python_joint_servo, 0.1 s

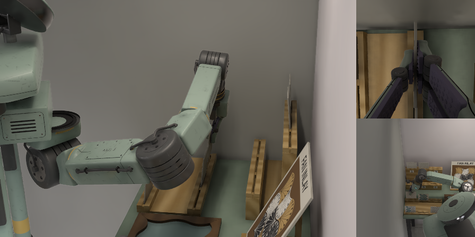R joints 54 104 -67 115 -61 81 -2, 642 140 106, 7 40 -91, 93 -35 -9, 2. Torso joints 618. Base. Camera 307 -1325 733, 15 92 -36, 98 -17 -3
arm.servo_j([0.947, 1.811, -1.177, 2.000, -1.071, 1.405, -0.038])
arm.gripper.move(0.002)
torso.move(0.618)
base.move(0.000, 0.000, 0.000)

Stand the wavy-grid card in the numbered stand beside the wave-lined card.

arm.servo_j([0.926, 1.871, -1.101, 1.896, -0.995, 1.488, -0.060])
arm.gripper.move(0.000)
